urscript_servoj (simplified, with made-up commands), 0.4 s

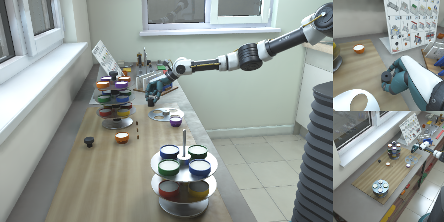R joints 26 56 44 52 -37 41, 453 -765 43, 47 18 -86, 36 -93 0, 19, tips 15 22 124, 15 69 126, 6 44 74, -10 40 66, -21 39 59. Torso joints 316. Base. Camera 1083 428 504, -48 -80 -36, -85 52 -1
servoj([0.4478, 0.9727, 0.7617, 0.9102, -0.6442, 0.7213])
rq_move(204)
set_thumb([0.015, 0.022, 0.124])
set_index([0.015, 0.069, 0.126])
set_middle([0.006, 0.044, 0.074])
set_ring([-0.010, 0.040, 0.066])
set_little([-0.021, 0.039, 0.059])
set_torso([0.316])
set_base([0.000, 0.000, 0.0000])

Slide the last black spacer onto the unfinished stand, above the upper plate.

servoj([0.4460, 0.9723, 0.7639, 0.9068, -0.6441, 0.7252])
rq_move(251)
set_thumb([0.015, 0.031, 0.123])
set_index([0.016, 0.060, 0.124])
set_middle([0.006, 0.044, 0.073])
set_ring([-0.010, 0.040, 0.065])
set_base([0.000, 0.000, 0.0002])
